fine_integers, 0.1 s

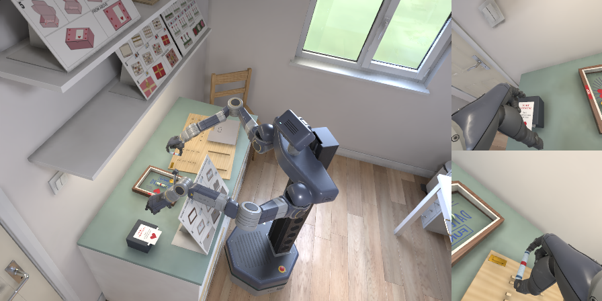R 555 -429 75, 0 0 -100, 86 -51 0, 41, tips 15 9 125, 15 85 125, 7 44 63, -10 42 56, -22 42 51. L 692 41 201, 1 -14 -99, -100 8 -2, 64, tips 15 7 125, 15 -101 125, 6 -44 74, -9 -40 66, -21 -40 60. Base. Camera 694 877 1422, -24 -67 -70, -96 25 9
55545,-42930,7545,-27227,-15592,-30,4102,1505,854,12458,1533,8464,12548,657,4448,6290,-1029,4203,5595,-2182,4186,5137,69167,4137,20132,20696,-22372,1615,6406,1502,692,12458,1517,-10073,12534,626,-4355,7430,-950,-4029,6649,-2124,-3955,5963,0,0,0

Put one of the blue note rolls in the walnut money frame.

58243,-38462,7333,-27422,-15387,22,2587,1510,1997,12357,1582,7273,12434,657,4450,6281,-1050,4223,5561,-2141,4185,5137,69149,4133,20165,20697,-22376,1617,6354,1570,688,12433,1520,-10072,12545,627,-4365,7463,-950,-4030,6652,-2107,-3956,5974,0,-6,-4
